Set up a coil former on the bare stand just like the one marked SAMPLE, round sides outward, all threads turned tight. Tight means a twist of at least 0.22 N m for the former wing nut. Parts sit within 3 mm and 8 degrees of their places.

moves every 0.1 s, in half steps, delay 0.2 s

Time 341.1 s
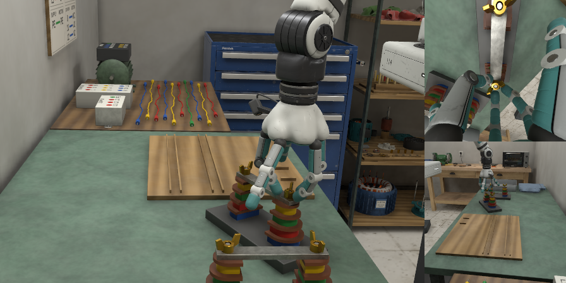C518 R535581448500600500595500468022t500481647i612463629m511515647r488515647l387463629e583439491

Rt500505500m497495500r503496500
Rt500500499m500499499r503496500
Rt500504497i500500501m497496497r502498498l501500501
Rt500509495i497501503m495493495r504495496l504501504
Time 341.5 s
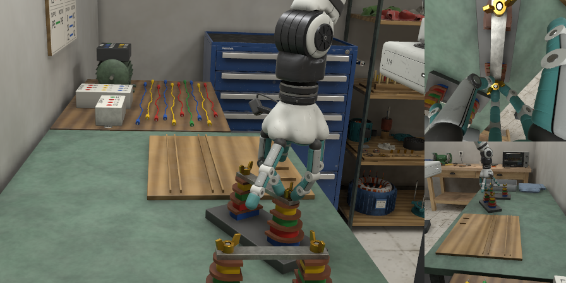C518 R535581448500600500595500468014t500485648i612463629m509512648r491512647l387463629e583439491

Rt500512494i494502505m494491494r505494494l506502505
Rt500509496i494502505m495493496r504495497l507502506
R503498503500504500500i494502505r503495497l506502505
R503500503500528500500i494502505l506502505
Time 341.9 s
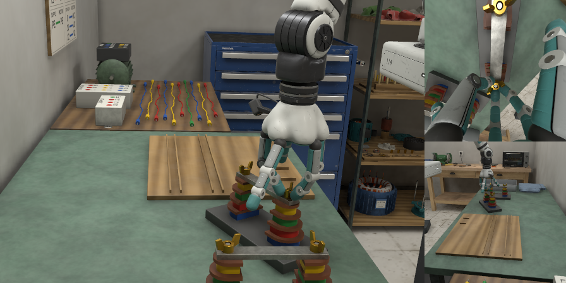C518 R535581448500600500595500468012t500486647i610464632m508512647r492511646l390464632e583439491

R503502503500554500500i494502504l506502505
R502500501500570500500t500509495i494502504m495492495r504494496l506502504
R500500502500578500500t500510495i494502504m493493495r504492496l503501502
R500502502500584500500t500511494i494502504m490493494r504491495
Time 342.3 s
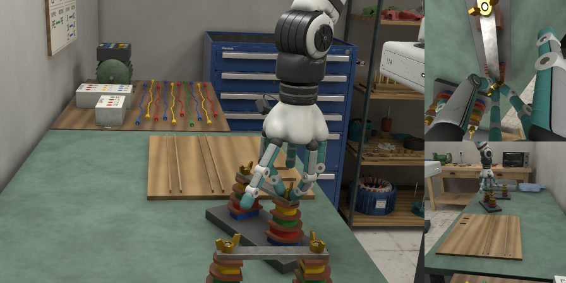C518 R535581449500600500586500449012t500486647i602466637m510511647r492512647l397466638e583439491

R500502502500588500500i493503504m487495494
R500500500500590502500i494502503m485497494r503490494
R500500500500592502500i495502503m483499494
R500500502500594500500i496501502m487498495r503489494
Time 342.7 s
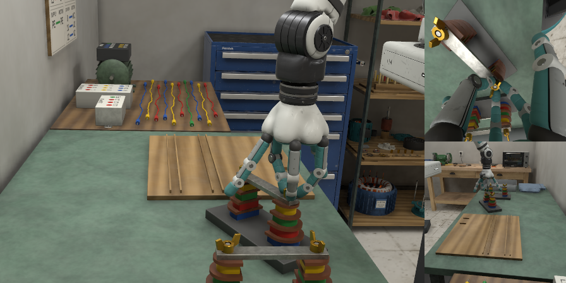C518 R535581449501600500540500408013t500487647i595469642m514507647r493513647l403468642e583439491

R500500502498596500500
R500500500498596500500
R500500502500598500500
R500500502500600500500
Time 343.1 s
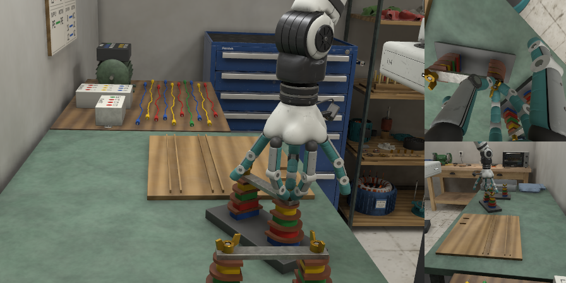C518 R535581449500600500471500404011t500487647i590471645m509509646r493512646l403468642e583439491

R500500502500594500500
R500500502500560500500
hold
Rt501511494m489498496r503488495
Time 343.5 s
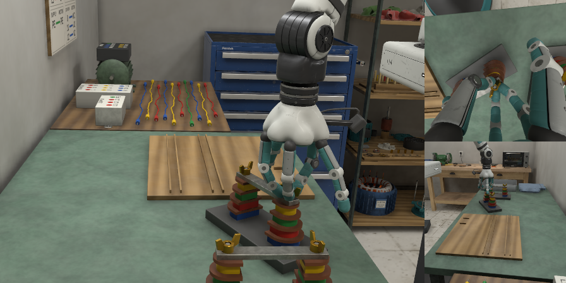C518 R535581448500600500415500448011t500487647i589471645m509510646r492512646l403468642e583439491

hold
R500500502500504500500
R500500502500526500500
R500500502500552500500
